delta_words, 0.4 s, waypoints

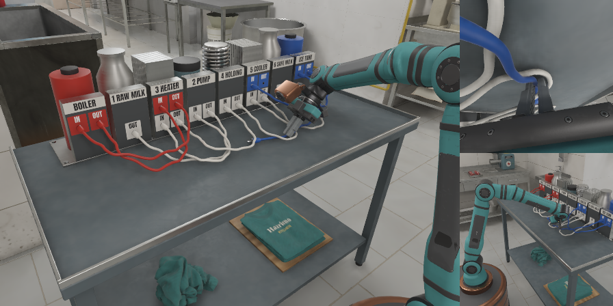R 219 552 1081, -55 76 -35, 54 0 -84, 7. Camera 568, 1 51 86, 100 -2 0

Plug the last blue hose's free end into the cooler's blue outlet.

R right 55 up 22 away 28 tipaway 0 close 1
